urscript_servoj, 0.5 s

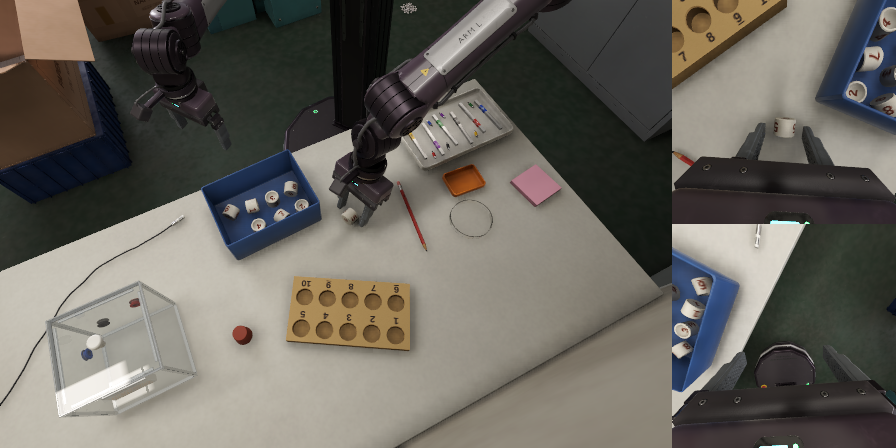R joints 26 -11 -17 77 -6 -106 25, 550 -37 95, 0 0 -100, 0 -100 0, 110. L joints 66 58 -91 87 -53 -14 98, 532 319 26, 25 -6 -97, -25 -97 0, 52. Torso joints 783. Camera 863 489 745, -36 -23 -90, -49 87 -3
servoj([0.4594, -0.1834, -0.2996, 1.3511, -0.0968, -1.8424, 0.4415]) # right
rq_move(0) # right
servoj([1.1499, 1.0160, -1.5864, 1.5100, -0.9165, -0.2419, 1.7143]) # left
rq_move(134) # left
set_torso([0.783])

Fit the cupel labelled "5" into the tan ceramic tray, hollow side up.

servoj([0.4615, -0.1833, -0.2984, 1.3475, -0.0970, -1.8407, 0.4406]) # right
servoj([0.9720, 1.2141, -1.6122, 1.7188, -0.3900, -0.3260, 1.5487]) # left
